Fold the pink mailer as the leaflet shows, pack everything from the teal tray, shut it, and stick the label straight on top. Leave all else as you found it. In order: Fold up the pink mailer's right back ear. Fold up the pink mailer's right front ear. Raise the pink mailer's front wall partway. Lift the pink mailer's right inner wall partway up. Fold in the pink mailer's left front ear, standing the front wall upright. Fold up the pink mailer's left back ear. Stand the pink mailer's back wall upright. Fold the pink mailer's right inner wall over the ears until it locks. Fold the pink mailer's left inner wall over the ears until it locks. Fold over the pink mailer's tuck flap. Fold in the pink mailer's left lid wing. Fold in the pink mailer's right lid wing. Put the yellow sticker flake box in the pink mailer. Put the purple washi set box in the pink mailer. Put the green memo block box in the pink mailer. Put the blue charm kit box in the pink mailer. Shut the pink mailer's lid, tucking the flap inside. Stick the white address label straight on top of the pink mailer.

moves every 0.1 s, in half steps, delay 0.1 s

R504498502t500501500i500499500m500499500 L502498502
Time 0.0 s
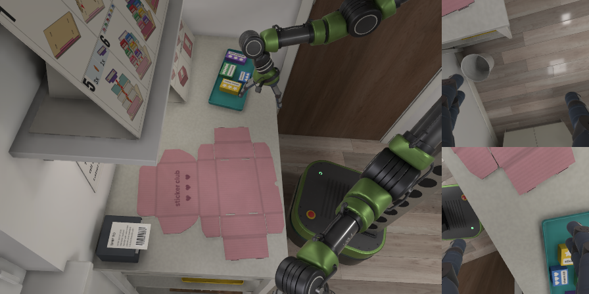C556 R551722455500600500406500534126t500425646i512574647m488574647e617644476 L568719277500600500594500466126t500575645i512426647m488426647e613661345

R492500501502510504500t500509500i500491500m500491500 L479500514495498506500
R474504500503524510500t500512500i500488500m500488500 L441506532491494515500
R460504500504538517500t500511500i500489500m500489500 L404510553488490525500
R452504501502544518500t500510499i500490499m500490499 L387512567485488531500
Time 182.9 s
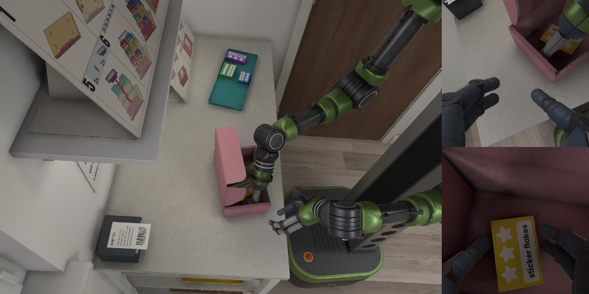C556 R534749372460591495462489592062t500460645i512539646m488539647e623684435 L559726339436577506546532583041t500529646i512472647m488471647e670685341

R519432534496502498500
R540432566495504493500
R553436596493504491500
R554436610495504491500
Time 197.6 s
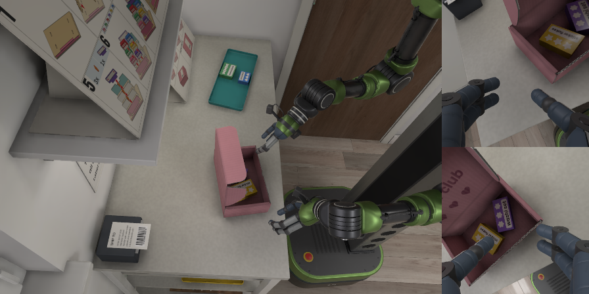C556 R551715402455589502546521586055t500463645i512535646m488536647e659685456 L559726339436577506546532583041t500529646i512472647m488471647e670685341

R516506628532514479500
R506528629535510471500
R496544626534506465500
R488554625532504461500
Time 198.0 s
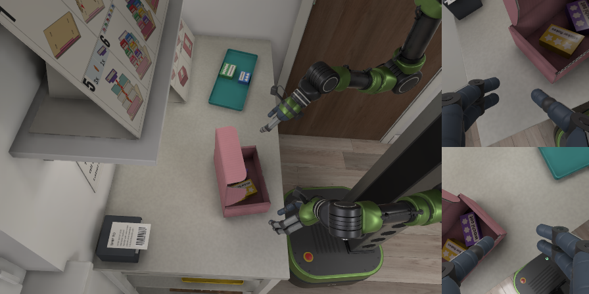C556 R555714422463591519554504584055t500463645i512535646m488536647e663684454 L559726339436577506546532583041t500529646i512472647m488471647e670685341

R482558625526500458500
R478560624522496456500
R474558624516492455500
R472556626510488455500
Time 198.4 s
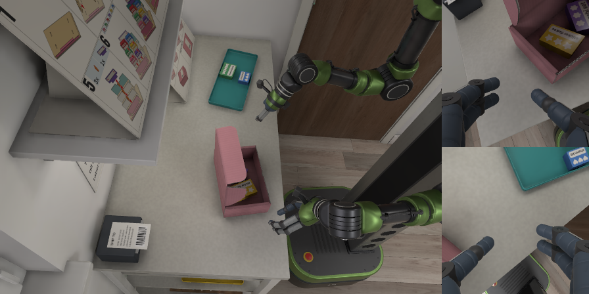C556 R552723443484593534552479583055t500463645i512535646m488536647e654686448 L559726339436577506546532583041t500529646i512472647m488471647e670685341

R468552627502486458500
R464546627493484463500
R459540629487484469500
R457534631482484474500
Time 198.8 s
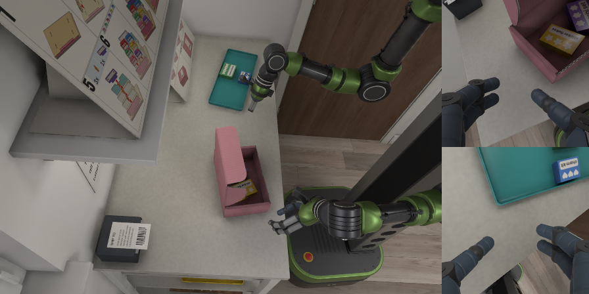C556 R547732463504593536539465585055t500463645i512535646m488536647e637686447 L559726339436577506546532583041t500529646i512472647m488471647e670685341

R453528632477484484500
R451522632475484492500
R449514632472486501500
R449508632471490507500
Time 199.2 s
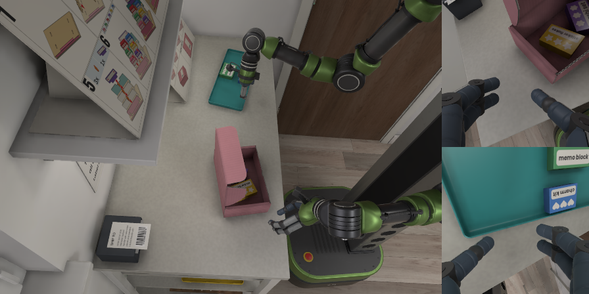C556 R540738484512596526527472592055t500463645i512535646m488536647e619683455 L559726339436577506546532583041t500529646i512472647m488471647e670685341

R447502632472494517500
R445498629476498524500
R444492627479502530500
R446488619485506533500
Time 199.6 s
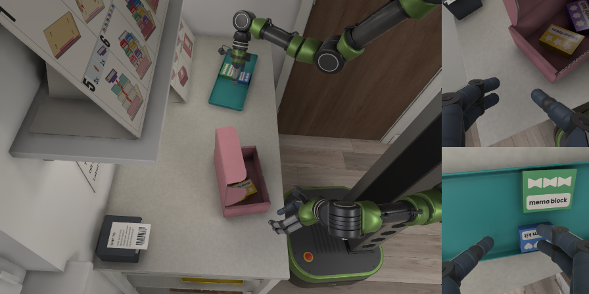C556 R531739505505599510524489596055t500463645i512535646m488536647e605676470 L559726340436577506546532583041t500529646i512472647m488471647e670685341

R462488587490506525500
hold
R494494516
hold
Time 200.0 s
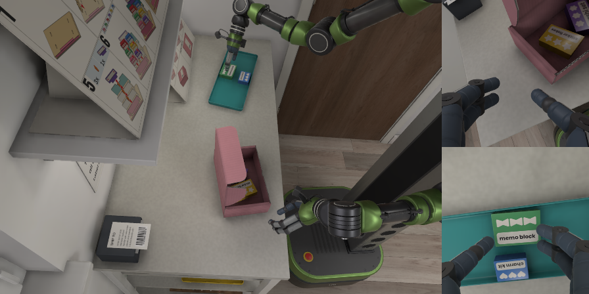C556 R523738520491600502527500596055t500463645i512535646m488536647e599669482 L559726340436577506546532583041t500529646i512472647m488471647e670685341

hold
hold
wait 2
R500498496
hold
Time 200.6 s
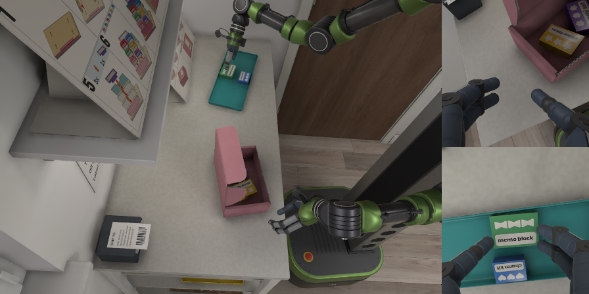C556 R523738521490599503528500596055t500463645i512535646m488536647e599669482 L559726340436577506546532583041t500529646i512472647m488471647e670685341

hold
R502498496
hold
hold
hold
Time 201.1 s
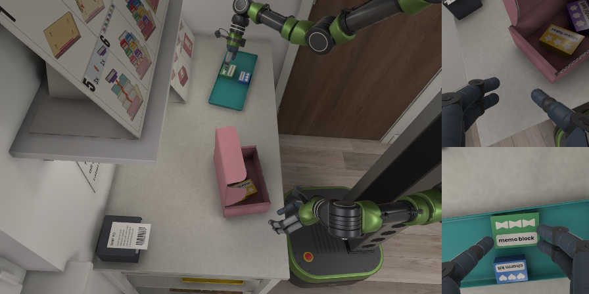C556 R523738520490600503528500596055t500463645i512535646m488536647e599669482 L559726340436577506546532583041t500529646i512472647m488471647e670685341

R502502498t500491500i500509500m500508500
R502508498t500483500i500517500m500517500
R504514498t500478500i500523500m500522500
R504516498i500517500
R504516498
